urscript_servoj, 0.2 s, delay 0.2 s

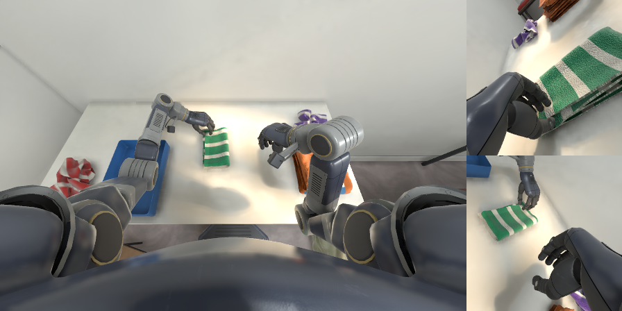R joints 20 19 -30 138 22 -115 -2, 352 -114 222, 0 0 -100, 86 50 1, 27, tips 15 26 124, 21 68 126, 4 67 125, -13 68 122, -27 70 109. L joints 19 45 -27 42 67 -84 -93, 566 133 28, 2 -19 -98, -6 98 -19, 17, tips 15 -31 125, 21 -64 126, 4 -63 125, -12 -63 122, -28 -65 109. Torso joints 624. Base. Head 0 62. Camera 98 0 666, 47 0 -88, 0 -100 0
servoj([0.3517, 0.3259, -0.5295, 2.4011, 0.3926, -2.0064, -0.0297]) # right
rq_move(184) # right
set_thumb([0.015, 0.026, 0.124]) # right
set_index([0.021, 0.068, 0.126]) # right
set_middle([0.004, 0.067, 0.125]) # right
set_ring([-0.013, 0.068, 0.122]) # right
set_little([-0.027, 0.070, 0.109]) # right
servoj([0.3313, 0.7912, -0.4695, 0.7396, 1.1678, -1.4706, -1.6153]) # left
rq_move(209) # left
set_thumb([0.015, -0.031, 0.125]) # left
set_index([0.021, -0.064, 0.126]) # left
set_middle([0.004, -0.063, 0.125]) # left
set_ring([-0.012, -0.063, 0.122]) # left
set_little([-0.028, -0.065, 0.109]) # left
set_torso([0.624])
set_base([0.000, 0.000, 0.0000])
set_head([-0.0009, 1.0808])

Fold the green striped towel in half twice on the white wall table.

servoj([0.3513, 0.3268, -0.5295, 2.4002, 0.3927, -2.0064, -0.0291]) # right
rq_move(185) # right
set_index([0.020, 0.068, 0.125]) # right
set_little([-0.028, 0.069, 0.110]) # right
servoj([0.3318, 0.7926, -0.4684, 0.7284, 1.1683, -1.4683, -1.6252]) # left
rq_move(255) # left
set_thumb([0.015, -0.040, 0.124]) # left
set_index([0.021, -0.055, 0.125]) # left
set_middle([0.004, -0.055, 0.126]) # left
set_ring([-0.012, -0.053, 0.122]) # left
set_little([-0.028, -0.058, 0.109]) # left
